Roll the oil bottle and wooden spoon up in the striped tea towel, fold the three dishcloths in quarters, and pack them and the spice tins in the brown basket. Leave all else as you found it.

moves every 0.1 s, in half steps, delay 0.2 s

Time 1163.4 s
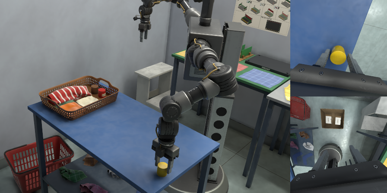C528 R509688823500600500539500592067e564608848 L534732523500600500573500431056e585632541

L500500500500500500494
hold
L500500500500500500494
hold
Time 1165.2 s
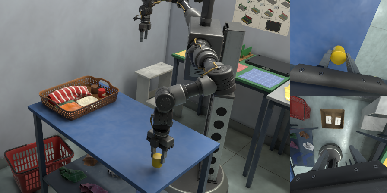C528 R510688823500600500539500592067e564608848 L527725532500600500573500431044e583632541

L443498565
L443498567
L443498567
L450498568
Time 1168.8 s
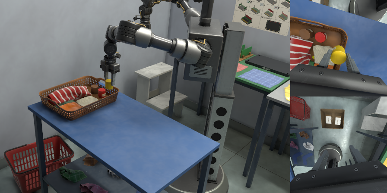C528 R509688823500600500539500592067e564608847 L462706674500600500574500433044e487614621

L497538510
L500514500
hold
hold
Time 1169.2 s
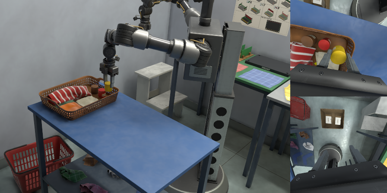C528 R509688823500600500539500592067e564608848 L461714680500600500574500433044e485620629

hold
hold
L499512497
L502522496e498508504
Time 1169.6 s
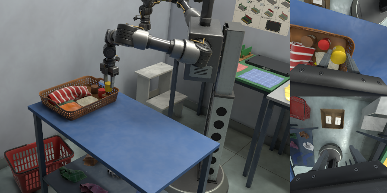C528 R509688823500600500539500592067e564608848 L461714680500600500574500433044e485620629

L502528496
L501528498
L501530498
L500532500
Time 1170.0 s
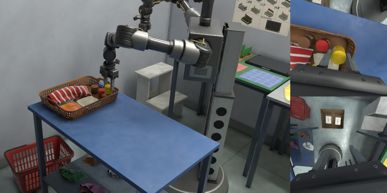C528 R509688823500600500539500592067e564608848 L461719679500600500574500433044e484622629

L500534500
L500530500
L503518499
L500506500
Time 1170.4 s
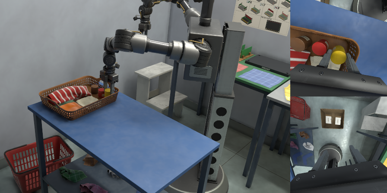C528 R509688823500600500539500592067e564608848 L461726679500600500574500433044e483627630

L500500500
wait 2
L500502500
L500506500
L501508498
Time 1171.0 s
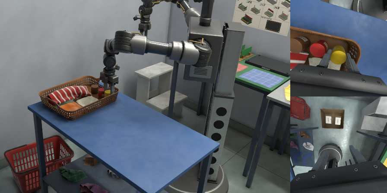C528 R509688823500600500539500592067e564608847 L461728679500600500574500433044e483629630

L501508498
L502508501
L502508501
L500508500
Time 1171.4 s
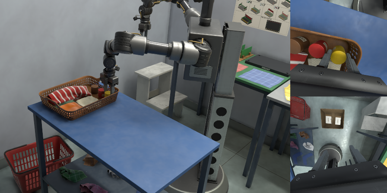C528 R509688823500600500539500592067e564608847 L461729679500600500574500433044e483630630

L500508500
hold
L500500500
hold
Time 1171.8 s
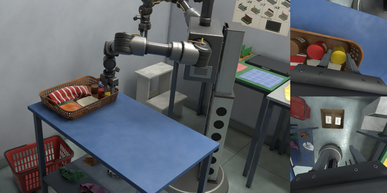C528 R509688823500600500539500592067e564608848 L461731679500600500574500433044e483631630

hold
hold
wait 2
L500500500500500500510
L500500500500500500506
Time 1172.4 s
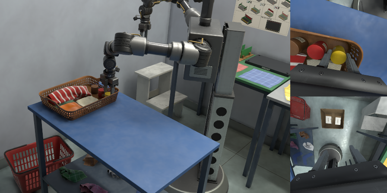C528 R509688823500600500539500592067e564608847 L461731679500600500574500433044e483631630

hold
hold
hold
hold
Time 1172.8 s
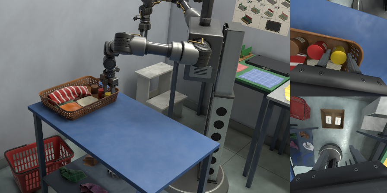C528 R509688823500600500539500592067e564608848 L461731679500600500574500433050e483631630

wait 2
L501482498
L501464498
L500456500
L503460499498502499500
L499460497
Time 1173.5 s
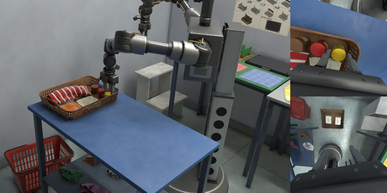C528 R509688823500600500539500592067e564608848 L461726679500600500574500433050e483629629

L497460496500500500500
L496458495
L497460494
L493460476
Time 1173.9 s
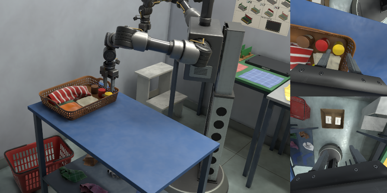C528 R509688823500600500539500592067e564608847 L461717679500600500574500432050e484623628

L486462454
L484460441
L483462439e516468458
L482462440
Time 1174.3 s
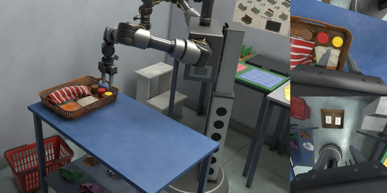C528 R509688823500600500539500592067e564608848 L459709672500600500574500432050e486617623

L484464446
L492478468
L497492489
hold
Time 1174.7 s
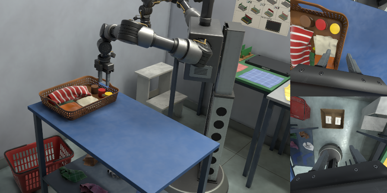C528 R509688823500600500539500592067e564608848 L455701660500600500574500432050e489611614

hold
L516492470500500500540
L530484439500500500540
L538480425500500500540
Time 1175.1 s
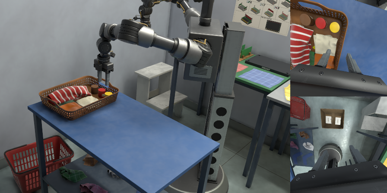C528 R509688823500600500539500592067e564608848 L455700660500600500574500432050e490611613

L540482426500500500534
L539482428
L538482430e540490433
L538488430e544490435
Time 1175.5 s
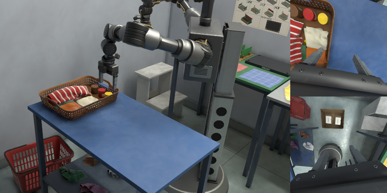C528 R509688823500600500539500592067e564608848 L463696644500600500574500432101e496609598

L540496430
L541500429
L541500429
L540500430
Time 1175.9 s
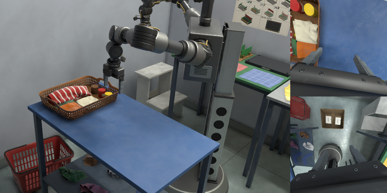C528 R509688823500600500539500592067e564608848 L472694629500600500574500432101e505607583

L539500437
L524500460
L508500486
hold
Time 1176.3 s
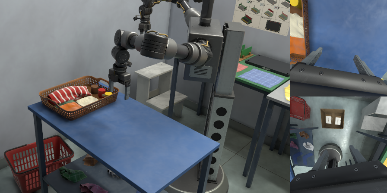C528 R509688823500600500539500592067e564608847 L480694614500600500574500432101e516611569

hold
hold
hold
hold
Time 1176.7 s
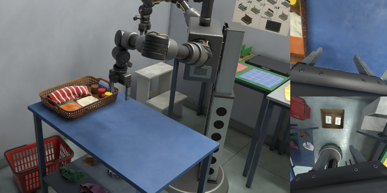C528 R509688823500600500539500592067e564608847 L480694614500600500574500432101e517611568

L501500498
hold
hold
hold
